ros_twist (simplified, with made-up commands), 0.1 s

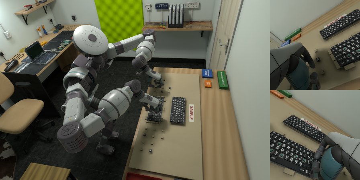R 624 -246 48, 0 0 -100, 99 -12 0, 0, tips 24 43 134, 27 72 136, 9 55 79. L 605 21 42, -1 -1 -100, -100 -7 1, 5, tips 24 -40 133, 26 -76 135, 9 -55 93. Camera 779 -1048 964, -24 72 -65, 97 21 -11

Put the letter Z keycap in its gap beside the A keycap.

right_twist: {linear: {x: 0.017, y: 0.160, z: -0.028}, angular: {x: 0.00, y: 0.00, z: 0.00}}
right_gripper: {position: 0.000}
right_thumb: {thumb_x: 0.000, thumb_y: 0.000, thumb_z: 0.000}
right_index: {index_x: 0.000, index_y: 0.000, index_z: 0.000}
right_middle: {middle_x: 0.000, middle_y: 0.000, middle_z: 0.000}
left_twist: {linear: {x: 0.006, y: 0.091, z: -0.042}, angular: {x: 0.00, y: 0.00, z: 0.00}}
left_gripper: {position: 0.005}
left_thumb: {thumb_x: 0.000, thumb_y: 0.000, thumb_z: 0.000}
left_index: {index_x: 0.000, index_y: 0.000, index_z: 0.000}
left_middle: {middle_x: 0.000, middle_y: 0.000, middle_z: 0.000}
